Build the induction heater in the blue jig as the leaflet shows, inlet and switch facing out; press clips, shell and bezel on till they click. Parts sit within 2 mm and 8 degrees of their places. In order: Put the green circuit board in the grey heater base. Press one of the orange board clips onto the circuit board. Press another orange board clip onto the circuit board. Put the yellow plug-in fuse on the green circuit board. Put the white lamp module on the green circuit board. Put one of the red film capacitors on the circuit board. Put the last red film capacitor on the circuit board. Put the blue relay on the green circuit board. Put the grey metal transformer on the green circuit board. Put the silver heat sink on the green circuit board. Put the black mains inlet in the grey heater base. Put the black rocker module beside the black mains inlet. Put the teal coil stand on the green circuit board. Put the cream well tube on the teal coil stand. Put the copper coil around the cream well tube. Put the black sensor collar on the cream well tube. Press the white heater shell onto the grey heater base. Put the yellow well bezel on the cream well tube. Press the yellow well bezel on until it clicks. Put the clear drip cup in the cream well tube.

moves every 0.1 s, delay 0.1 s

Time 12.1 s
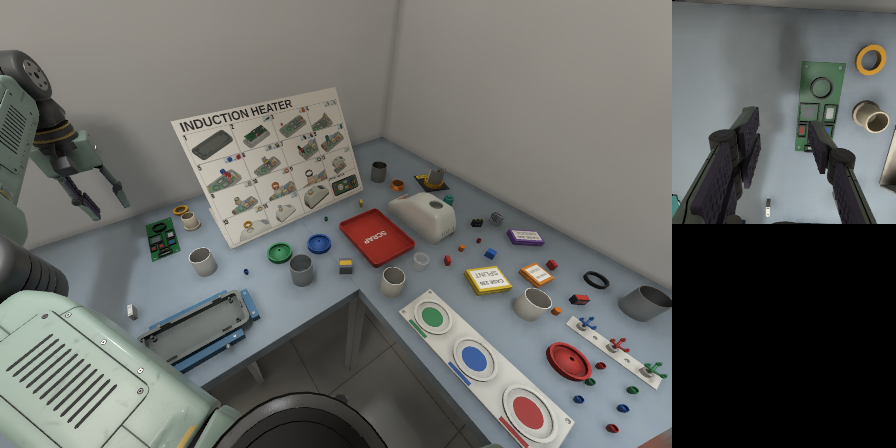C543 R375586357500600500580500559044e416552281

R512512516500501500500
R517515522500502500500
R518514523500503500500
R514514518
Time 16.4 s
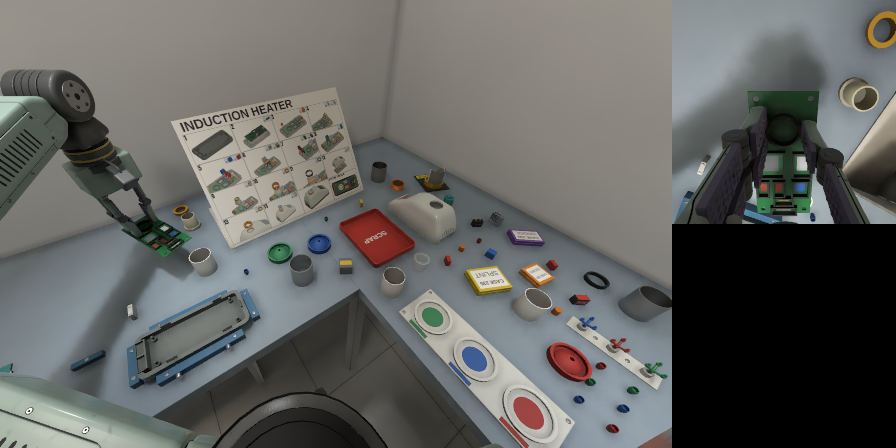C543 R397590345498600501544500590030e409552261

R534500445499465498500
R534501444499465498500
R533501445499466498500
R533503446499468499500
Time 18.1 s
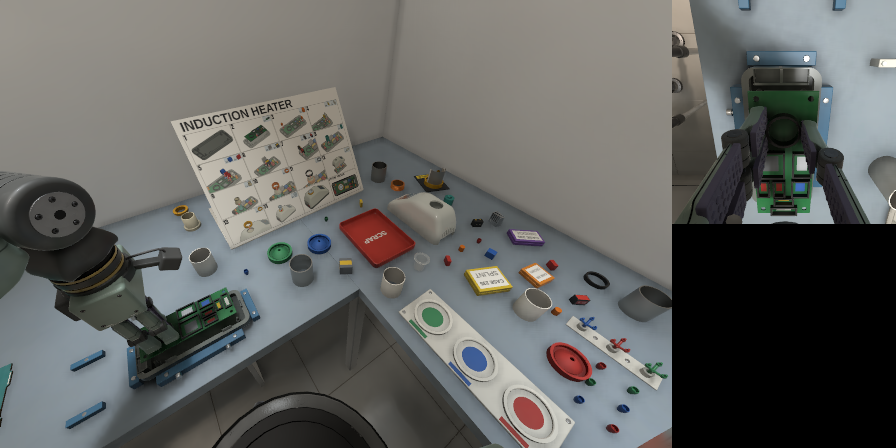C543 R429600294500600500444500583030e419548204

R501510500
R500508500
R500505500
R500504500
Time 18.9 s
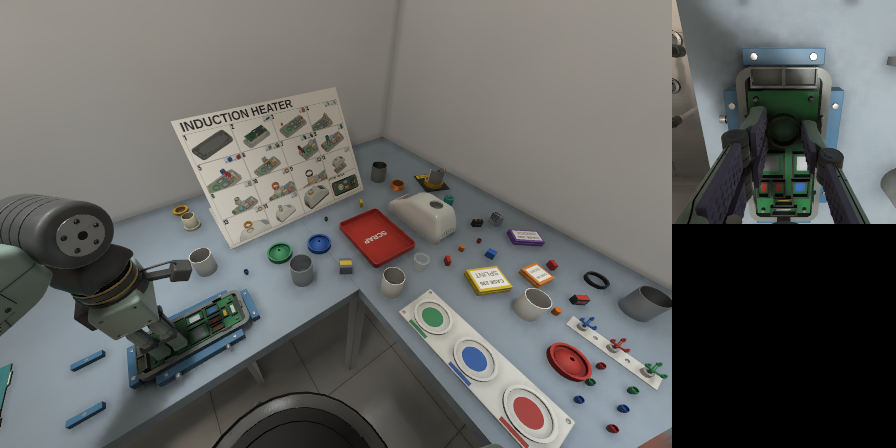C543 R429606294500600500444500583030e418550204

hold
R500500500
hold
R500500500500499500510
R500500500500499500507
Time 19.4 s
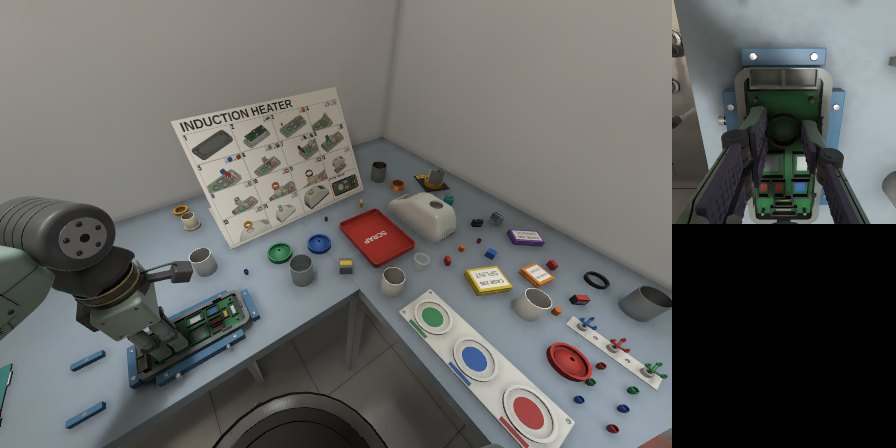C543 R429606294500600500444500583030e418550204

hold
hold
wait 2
R500493500
R502485501
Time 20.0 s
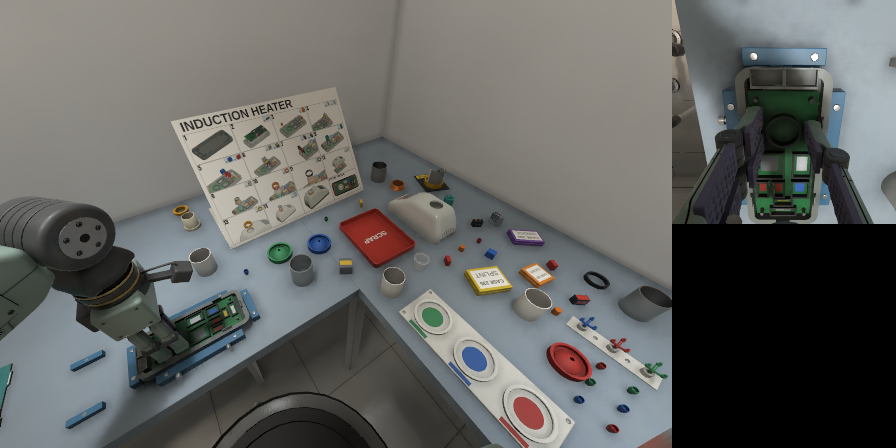C543 R429606294500600500444500583037e418550204

R513474505500497500500
R527467510500493500500
R542473515500491500500e494485528
R554483519499489500500e484496541
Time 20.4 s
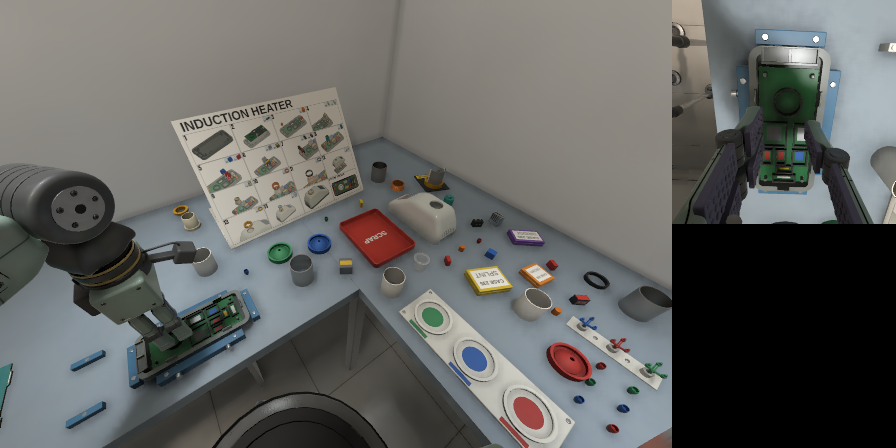C543 R435596296500600501440499580037e420543207

R557493521499487500500e481501551
R559497522500486500500e484500558
R559499521500486499500e489498562
R560501522500485499500e492501571
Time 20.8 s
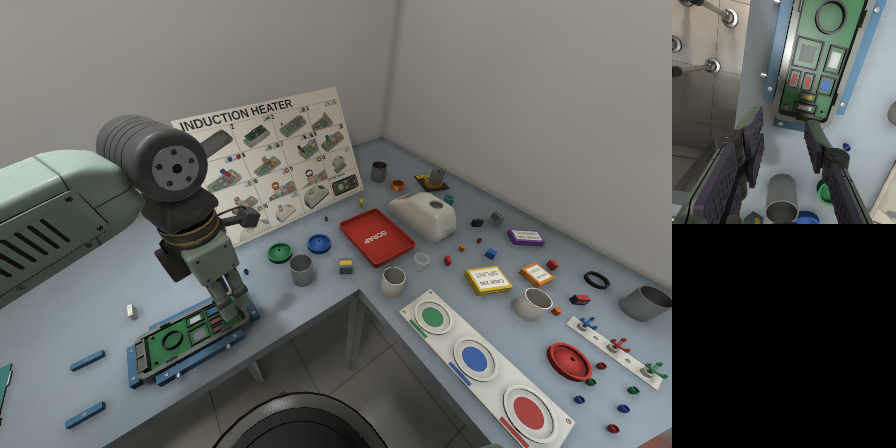C543 R459591305499600500426499567037e413542228

R560501522501484499500e499501575
R560501522501484499500e507504579
R561500522500484499500e516503580
R561501522500483499500e525501577
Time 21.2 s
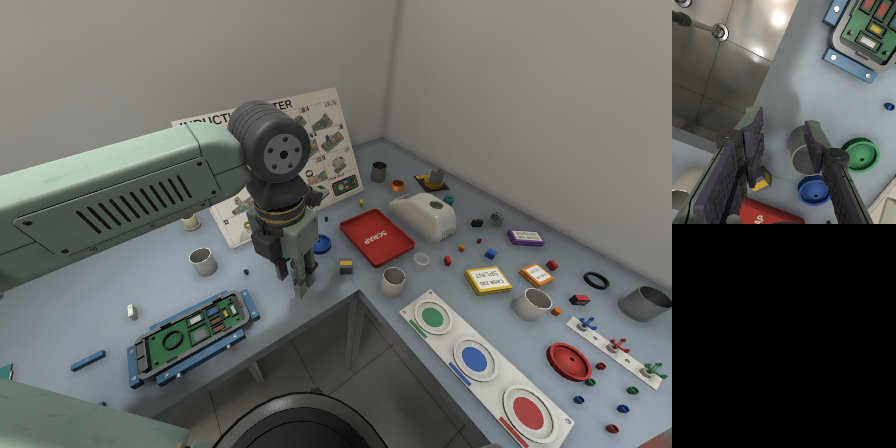C543 R484591314499600500413499549037e413541260

R559501521501483499500e531501570
R559500521501483499500e537504568
R561500523501483499500e544503563
R561501523500483500500e549502557
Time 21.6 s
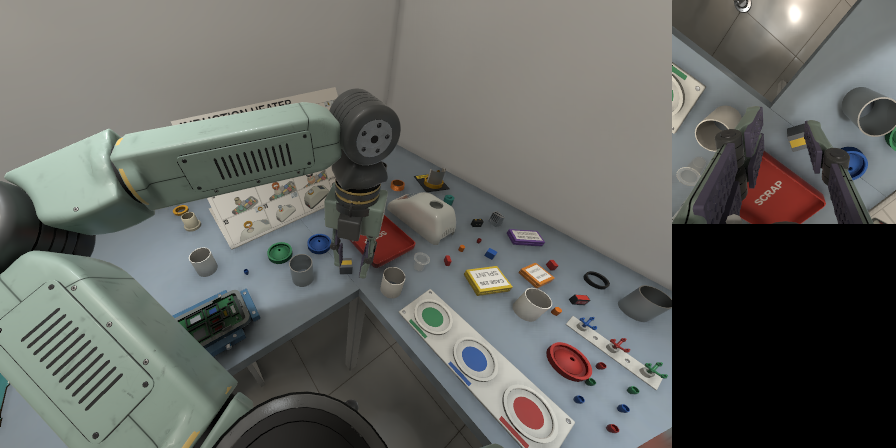C543 R510591323499600500403500525037e427541292

R559501522501484500500e551507551
R560501522501484499500e553505544
R559501522501485499500e554498533
R560501522501486499500e557505532
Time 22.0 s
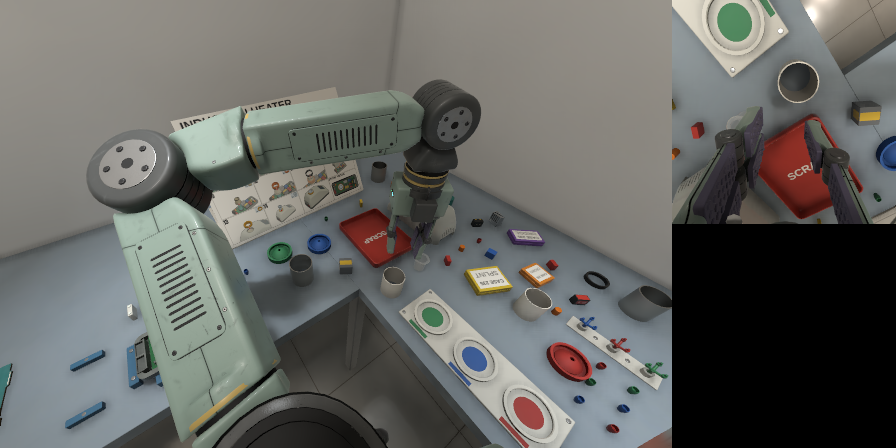C543 R536591332499600499400499501037e449542314

R560502522501487499500e558509528
R557505522501488499500e556505520
R552507520501490499500
R543509516501492499500
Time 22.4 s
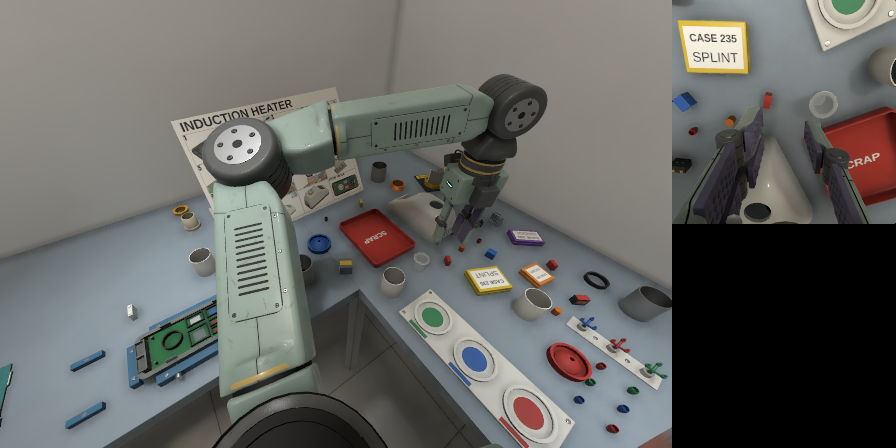C543 R562592341499600499402499481037e474544326

R530512512501494500500
R518513508501496500500
R508509505
R502505502
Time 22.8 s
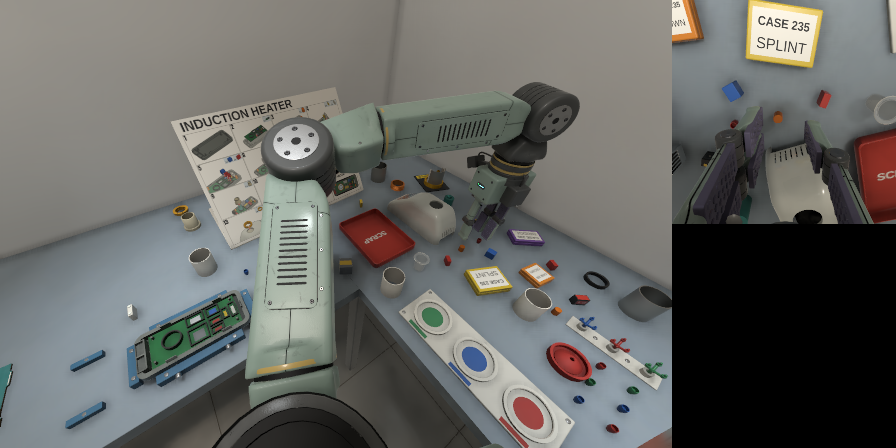C543 R576597347499600500404499472037e489546329

R500502501
hold
hold
hold
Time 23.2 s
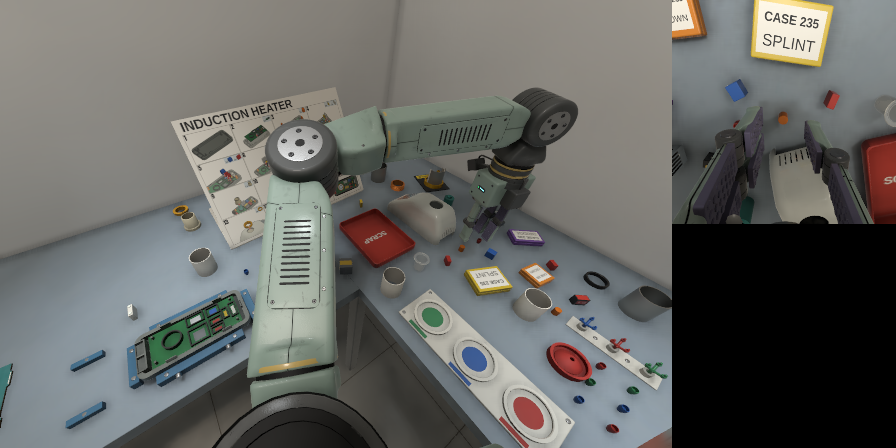C543 R577597347500600500404500472037e489546329

R499510503500500500485
R498519505
R498521506
R498518505500500499500
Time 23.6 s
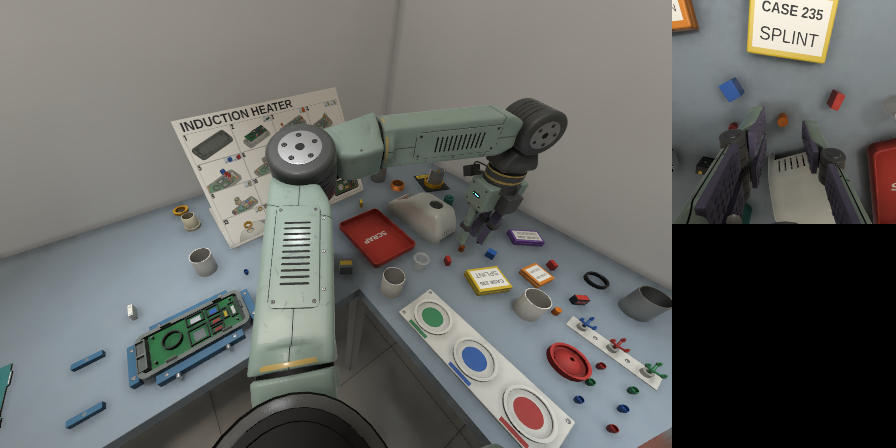C543 R576603349499600500404500472025e488549330

R499516503
R499514502
R500510501
R500506501
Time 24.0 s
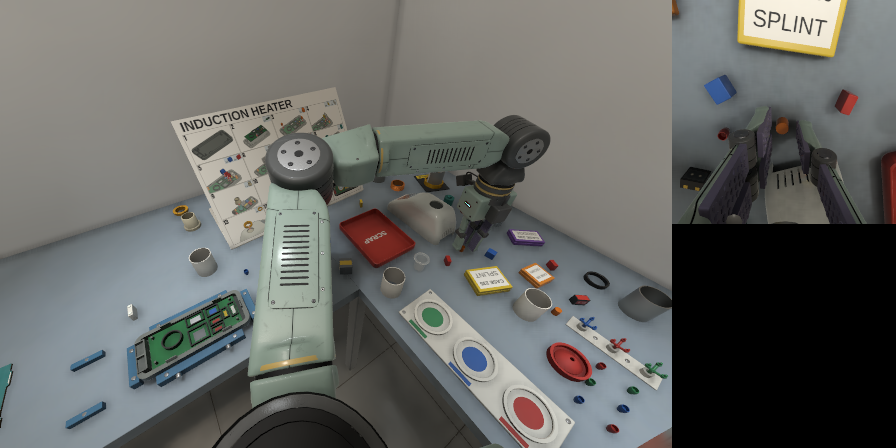C543 R575609350500600500404500472022e487551330

R500503500
hold
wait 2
R500500500500500500478
hold
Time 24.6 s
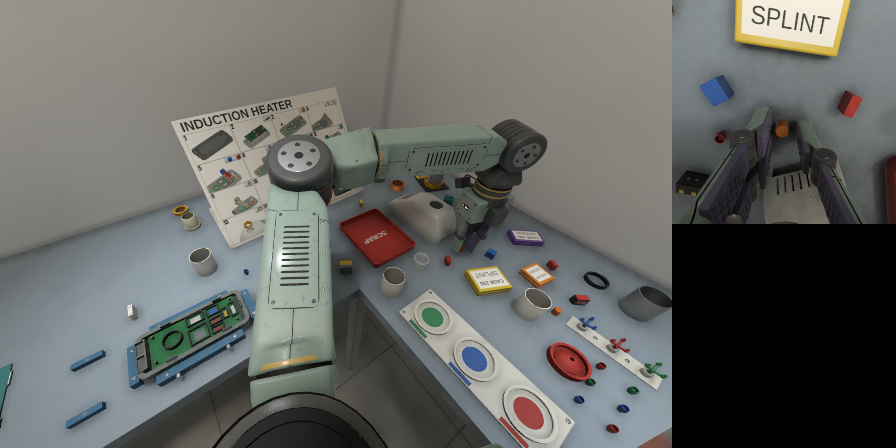C543 R575610350500600500404500472022e487552331

hold
hold
hold
hold
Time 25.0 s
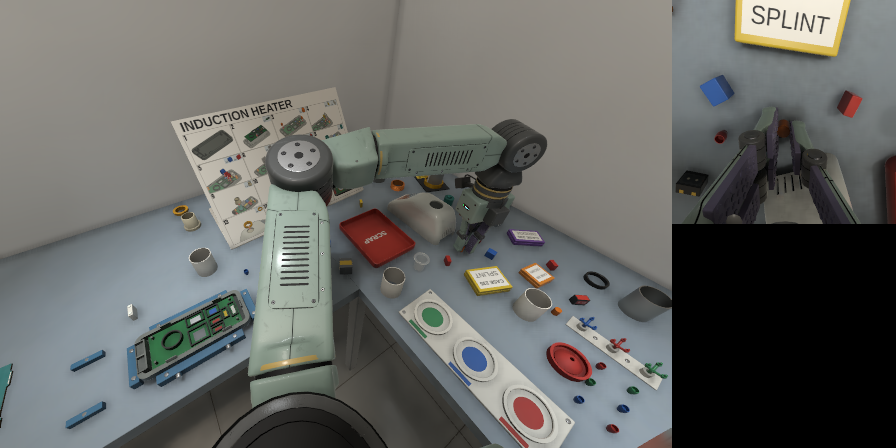C543 R575610350500600500404500472010e487552331

hold
hold
hold
hold
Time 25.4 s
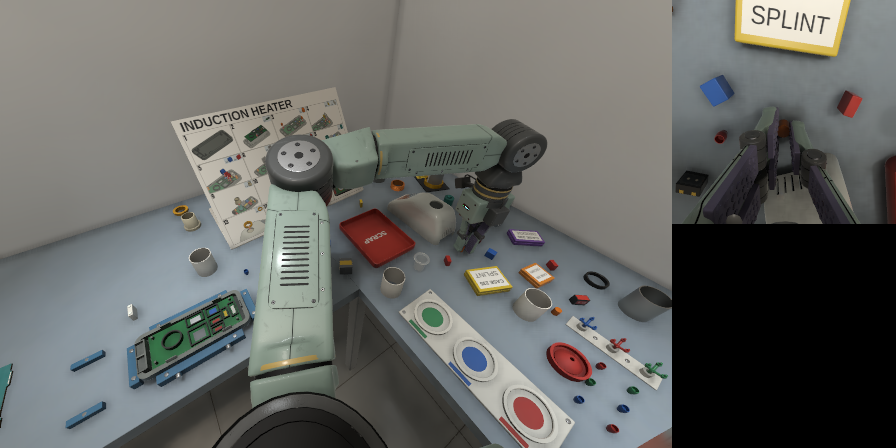C543 R575610350500600500404500472009e487552331

R500486500
R499471499
R491458495
R480454489
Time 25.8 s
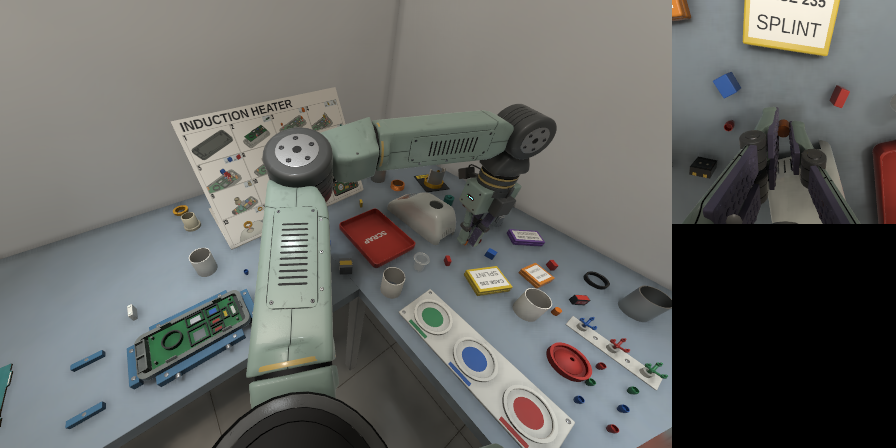C543 R575602349500600500404501472009e487549330

R465460482
R453472477e456488486
R446485475
R444493476
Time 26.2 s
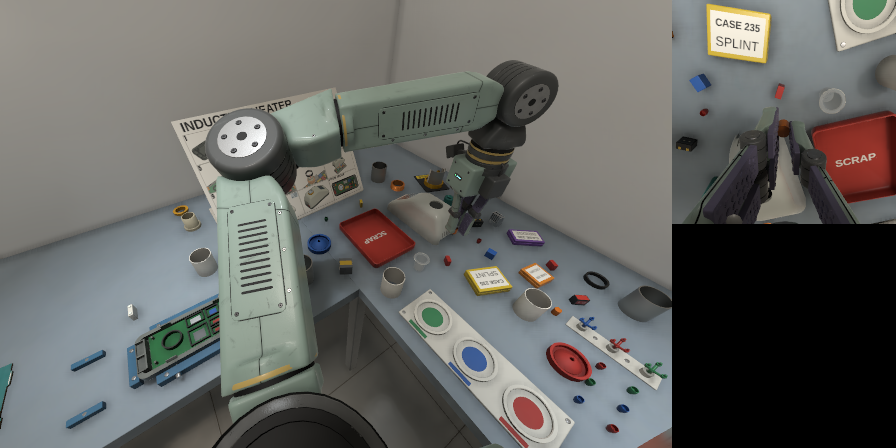C543 R559587341501600501404501472009e473541324

R442498476
R441501477e447509475
R441503478499499501500e447513472
R441504480499497501500e449513467
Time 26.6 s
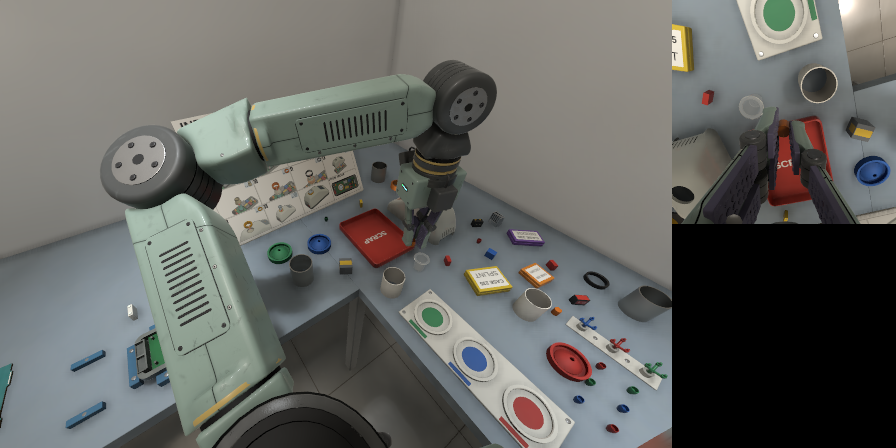C543 R534586331501600501404501472009e449542314

R439503480499496501500e450515461
R439503480499495501500e452518457
R440503481499495501500e455507445
R439503482499495501500e459504437
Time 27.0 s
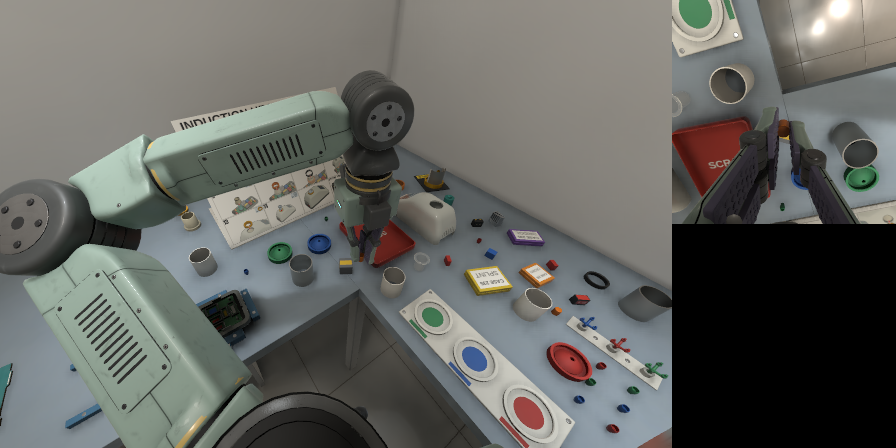C543 R508587323501600501406501466009e427549297

R438502482499494501500e465502431
R440503482499494500500e472503429
R440503483499495500500e480499425
R440503483499495501500e489495423
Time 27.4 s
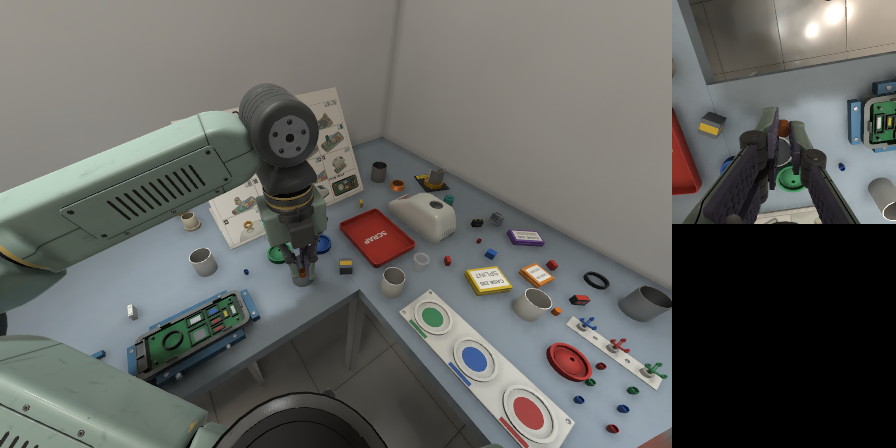C543 R482588315501600501409501458009e411550268

R438502483500495501500e496497425
R439502483500495500500e501501431
R441502483500495500500e508497438
R440503482500495501500e510500445
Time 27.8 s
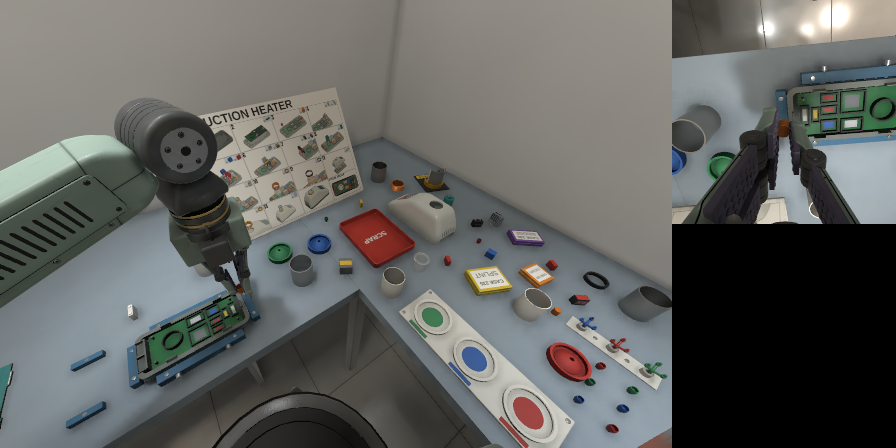C543 R455589308501600500413501452009e409550236

R441504481500496501500e513499452
R442508482500496501500e513502459
R449514483500497501500e508510470
R458520486500497501500e507508477
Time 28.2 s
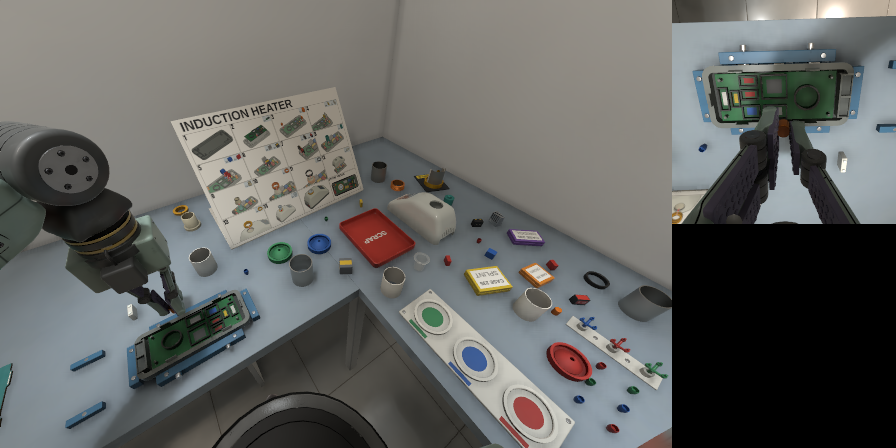C543 R430591300501600501416501446009e414550215

R472522491e508499483
R485520495500499501500e505499491
R494515498
R499509500
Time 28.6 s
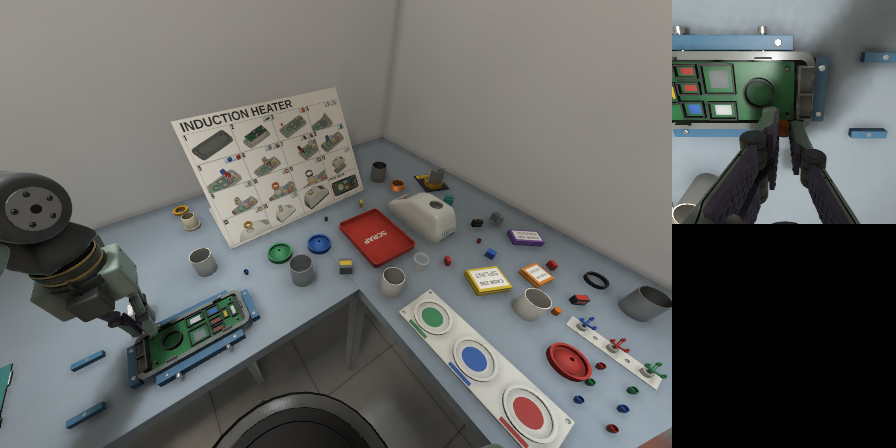C543 R420600296500600500417500444009e416552207

R500504501
hold
hold
R500501498
R499502497
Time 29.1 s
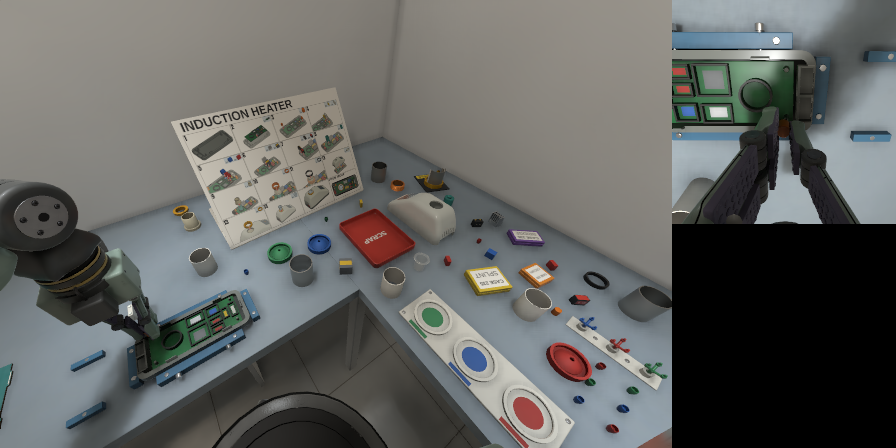C543 R420602296500600500417500444009e416553206

R499503498
R500503499
R500504500
R500505500
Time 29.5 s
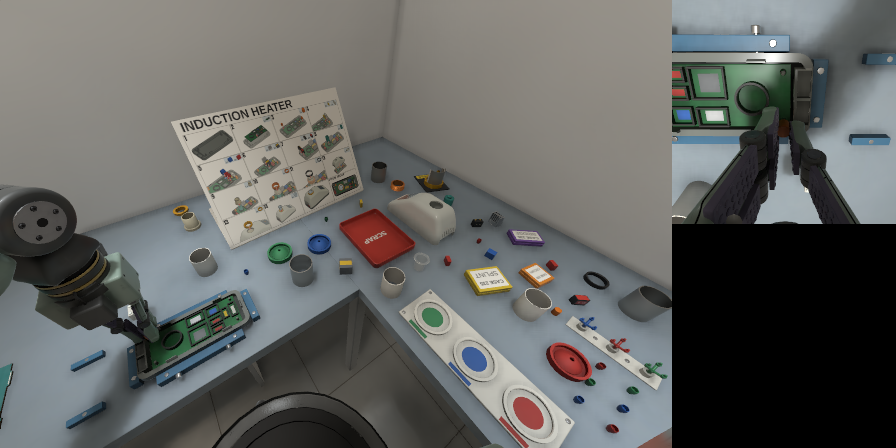C543 R420603295500600500417500444009e416554205

R500505500
R500504500
R500504500
R500505500
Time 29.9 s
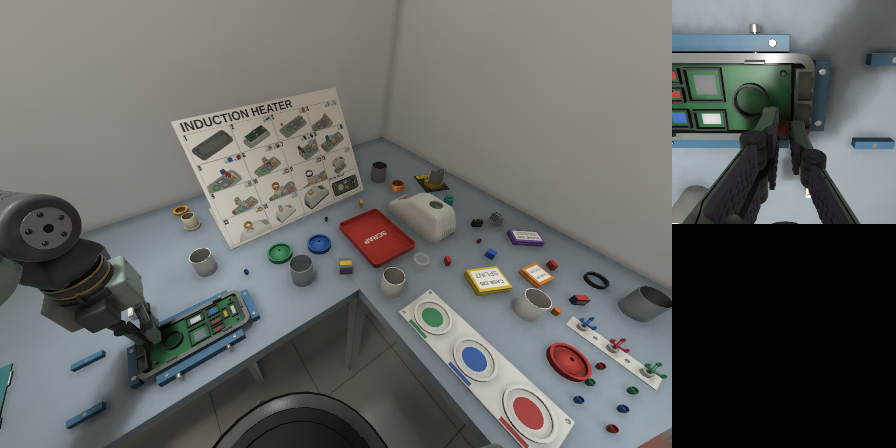C543 R420605295500600500417500444009e416555205

R500506500
R500508500
R500510500
R500511500
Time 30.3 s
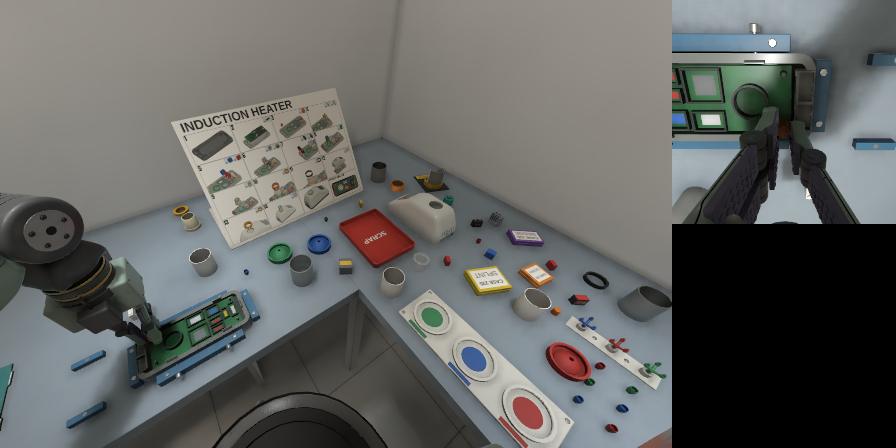C543 R420605295500600501417500444009e416555205

R500513500
R500515500
hold
hold
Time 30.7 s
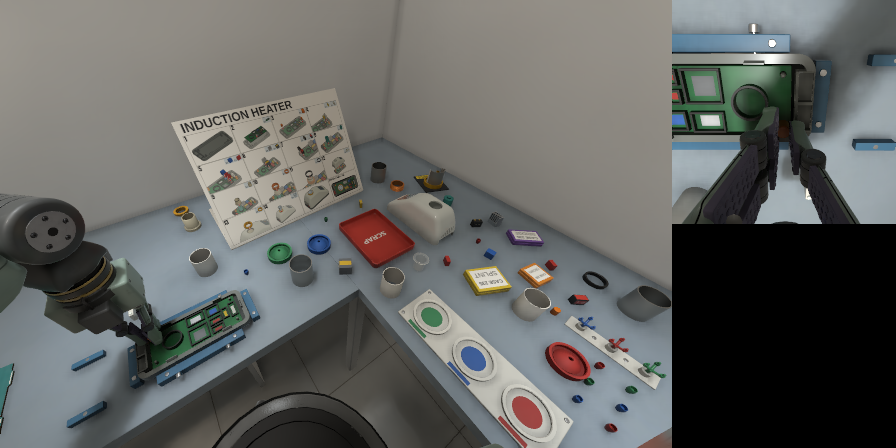C543 R419606296499600501417500444009e416556206

R500509500
R500503500
R500501500
R500499500
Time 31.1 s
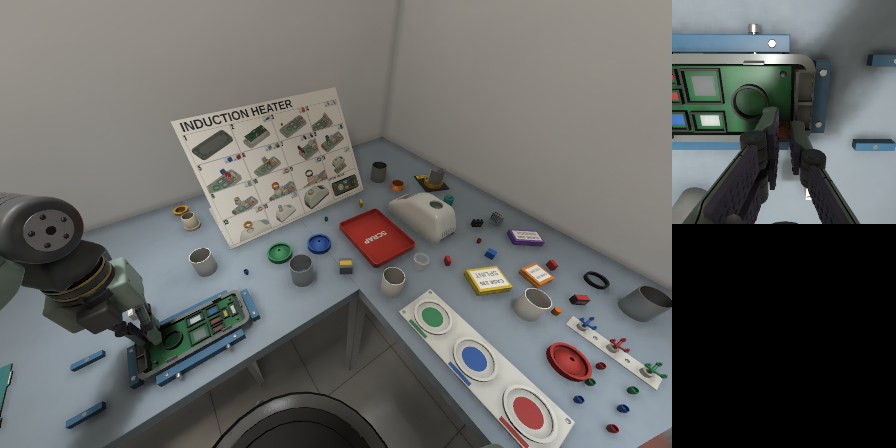C543 R420605295500600500417500444009e416555205

R500498500
hold
hold
R500498500500499500510
R500498500500499500508
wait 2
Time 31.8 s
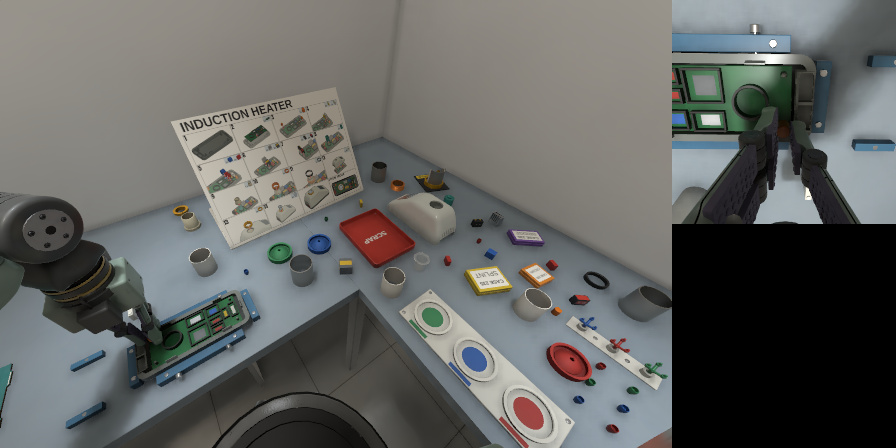C543 R420605295500600500418500443013e416555205

hold
hold
R500494500500501500506
R502486501
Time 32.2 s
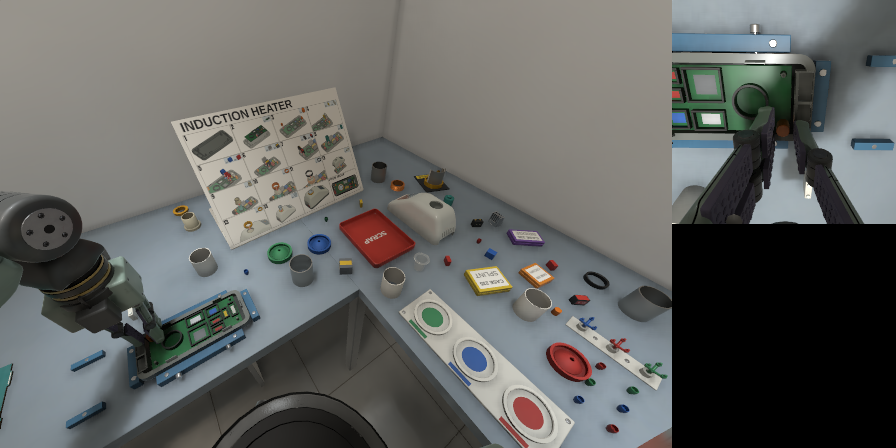C543 R420605295500600500417500444017e416555205

R515476504
R531470508
R547475512
R557485513
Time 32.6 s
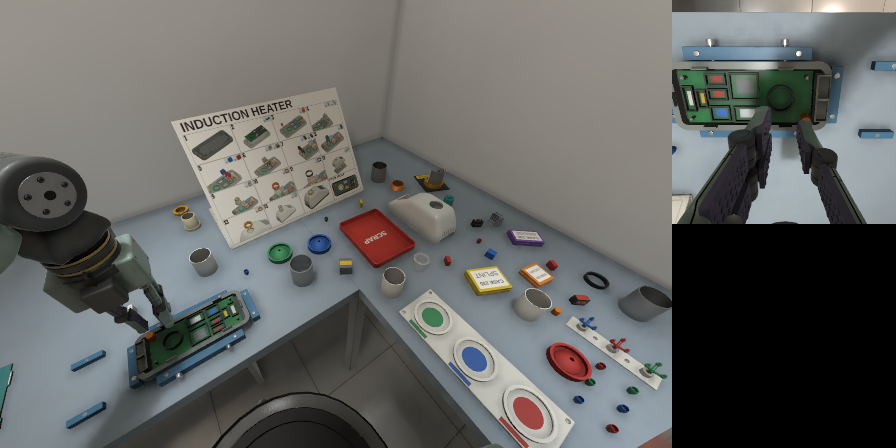C543 R432593298499600501417500444023e417546210

R563494513499499499500e493488532
R565498512500498499500e489495540
R564499511500497499500e487499547
R564499509500497499500e490498554
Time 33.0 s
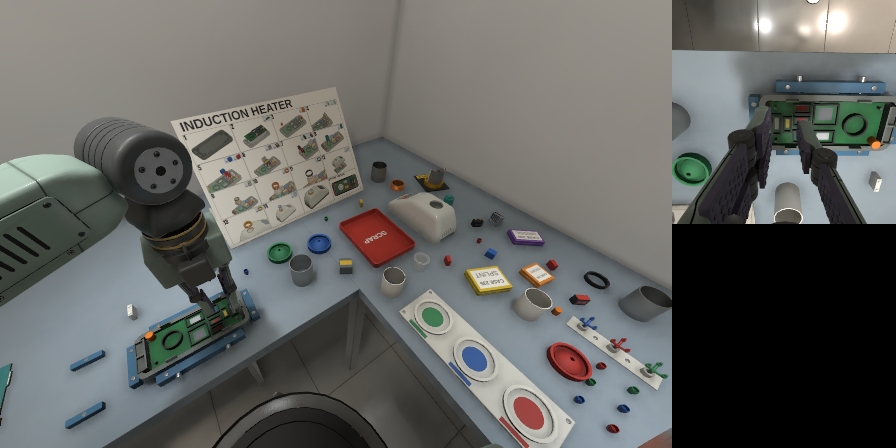C543 R456591303499600500418499443023e415542221

R565500508500498499500e493498562
R564499507500498499500e498497568
R565499506500497499500e503501577
R564499506500497499500e513501581
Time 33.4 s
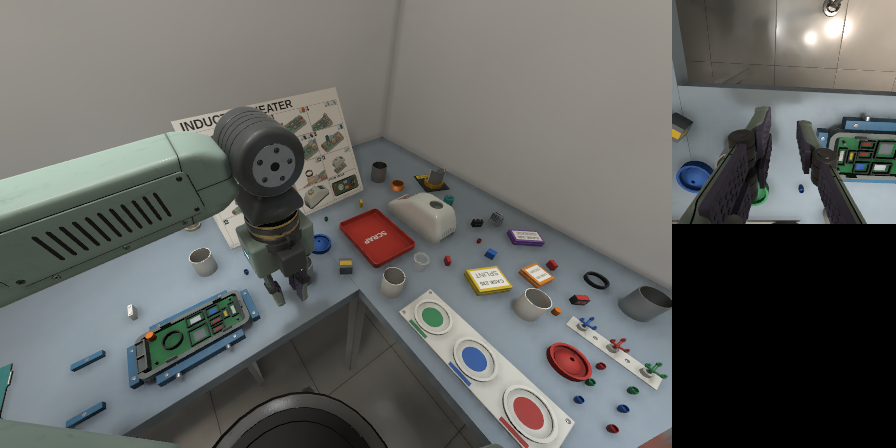C543 R484590306499600500420499440023e412540248

R565499505500497499500e522503584
R565499504e532503582
R567499503500498498500e543502579
R567499503500497499500e551501573
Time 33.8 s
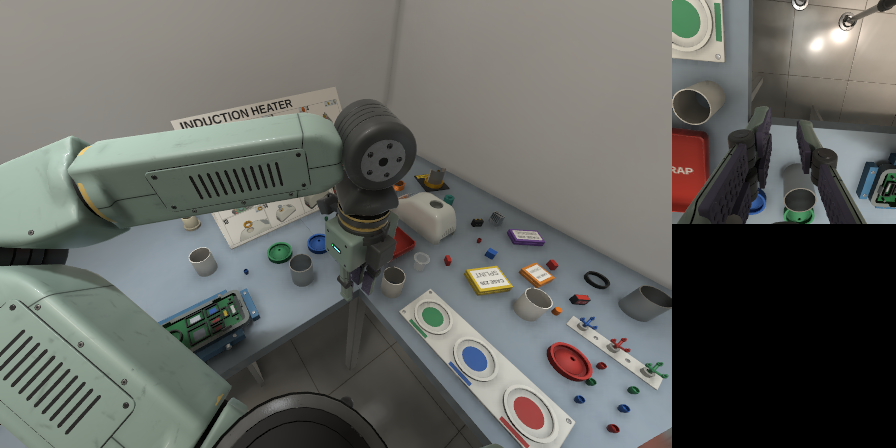C543 R511589308499600500422499437023e422539283

R567499502501497499500e559504567
R567500502501497499500e563503556
R564499501500497499500e564503545
R565499500500497499500e565498535
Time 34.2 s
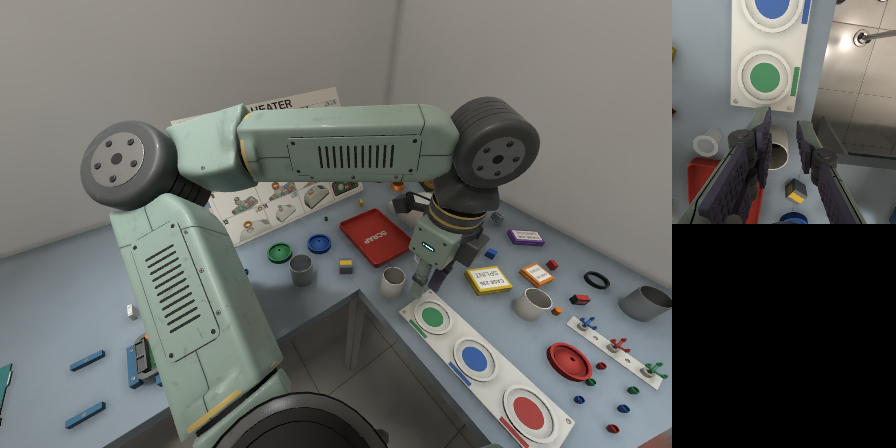C543 R540589308499600500425499433023e447539311

R565499500500497498500e566504529
R565499500e567506523
R564500500501498499500e565499513
R565500500501497499500e564494504
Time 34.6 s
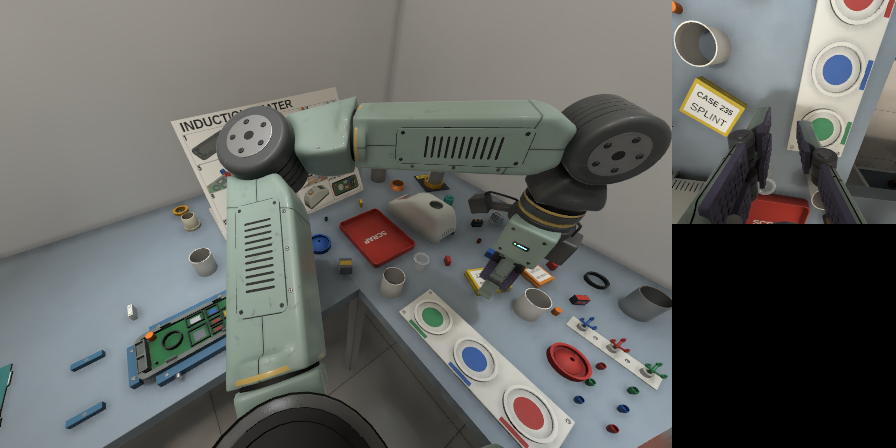C543 R568589308499600499428499431023e477541325

R565502499e562497500
R565504499500498499500e561500496
R559508499500498499500e556504494
R551511499e548508494
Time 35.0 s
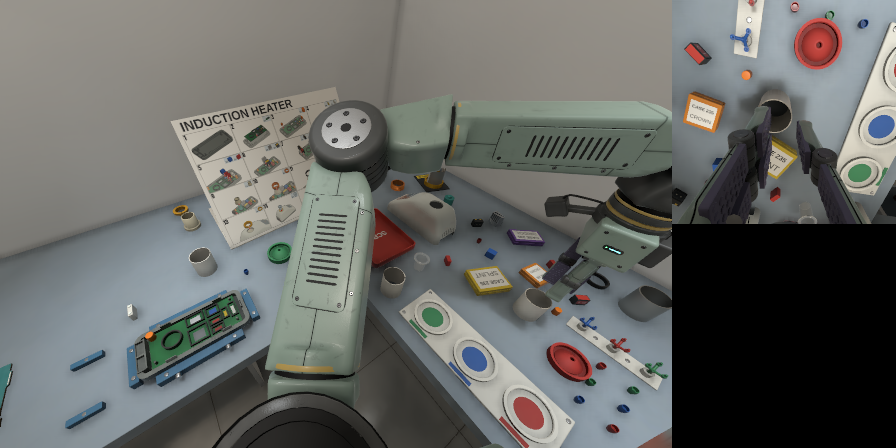C543 R596589307499600499430499429023e505539325

R535515501501499499500
R521517501
R510514501
R503508501
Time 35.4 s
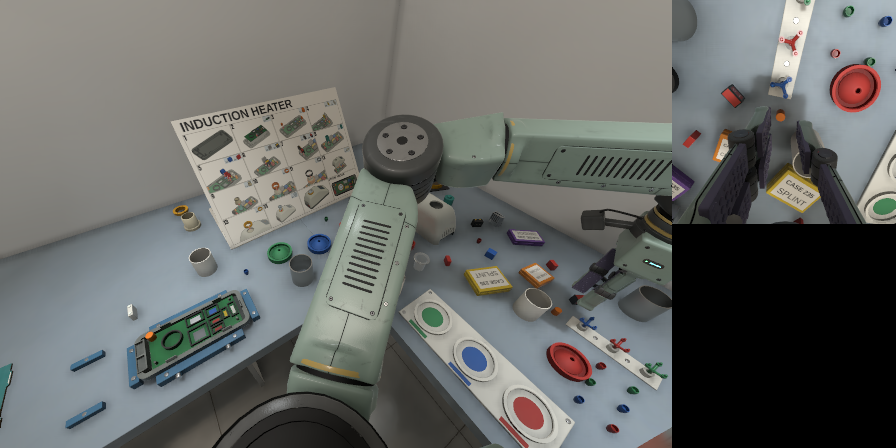C543 R609596306499600500431499428023e521542323

R500504501
hold
hold
hold
R497509503
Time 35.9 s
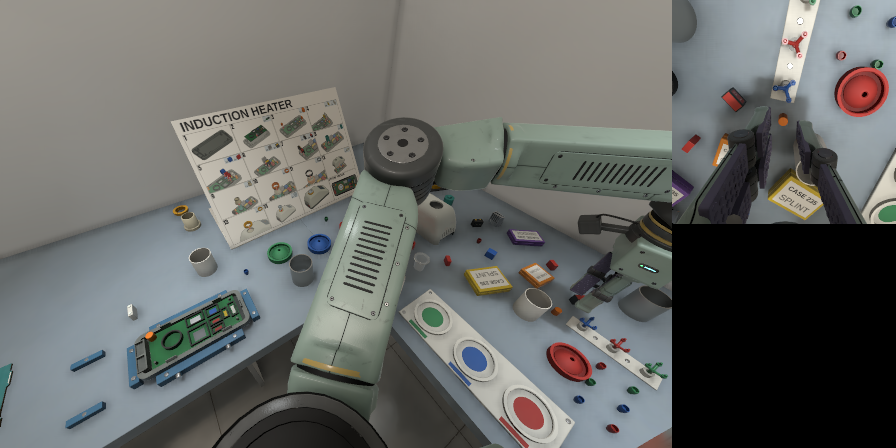C543 R610597307500600500431500428023e521543323

R495518505
R495521505
R496519504
R497516503
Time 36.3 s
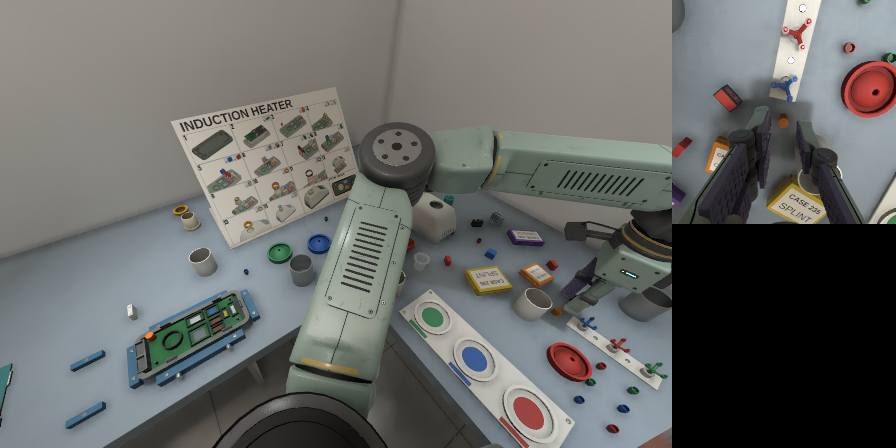C543 R608603308500600500431500428023e519546325

R498513502
R499510501
R500507500
hold
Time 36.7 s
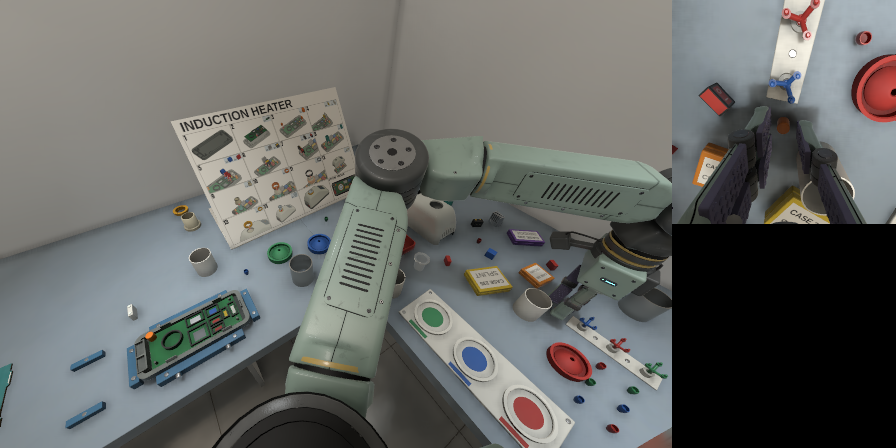C543 R607609309500600500431500428023e518548326

hold
R500500500
hold
R500500500500500500477
hold
